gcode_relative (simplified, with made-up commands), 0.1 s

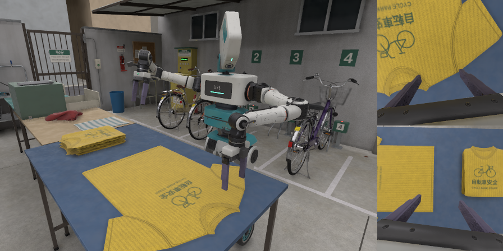R 523 -290 310, 23 -1 -97, -14 -99 -3, 113. L 509 381 70, -1 0 -100, -100 1 1, 115. Base. Camera 1197 789 567, -68 -67 -31, -70 71 1

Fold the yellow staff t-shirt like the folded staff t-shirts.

T1 G91 G1 X-0.9 Y3.2 Z-10.2 A0.8 B0.6 C-3.5 S108.5
T2 G91 G1 X-0.1 Y-0.1 Z-1.7 A0.0 B0.0 C0.0 S110.7
